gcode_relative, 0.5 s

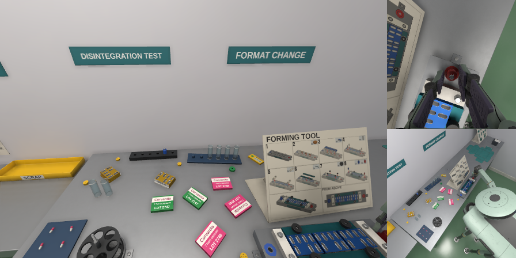R 574 -507 58, 13 -19 -97, -83 -56 0, 28. Base. Camera 245 15 540, 86 14 -49, 16 -99 0

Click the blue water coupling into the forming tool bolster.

G91 G1 X-5.1 Y7.6 Z21.9 A0.2 B0.0 C1.8 S30.2
